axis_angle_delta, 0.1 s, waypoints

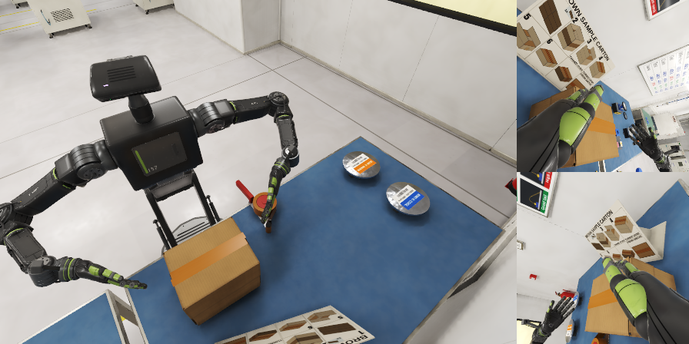R 372 -204 1116, -20 98 7, 92 21 -34, 29, tips 55 104 74, 27 143 97, 4 153 102, -18 145 97, -40 123 85. L 368 206 1118, -20 -98 8, -92 21 33, 30, tips 55 -104 74, 26 -143 97, 4 -154 102, -18 -145 97, -40 -123 85. Base. Camera 876 -31 1851, -58 32 -75, 51 86 -3

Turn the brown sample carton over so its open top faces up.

right position: -0.1 0.1 0.1; rotation: 0.11 -0.95 -0.31 0.4; thumb: 0.0 0.0 0.0; index: 0.0 -0.1 0.1; middle: 0.0 0.0 0.0; ring: 0.0 0.0 0.0; little: 0.0 0.0 0.0
left position: -0.1 0.1 0.0; rotation: 0.16 0.99 -0.02 0.4; gripper: 2.9; thumb: 0.0 0.0 0.0; index: 0.0 -0.1 0.0; middle: 0.0 0.1 0.0; ring: 0.0 0.2 0.1; little: 0.0 0.0 0.0
base: 0.0 0.0 0.0
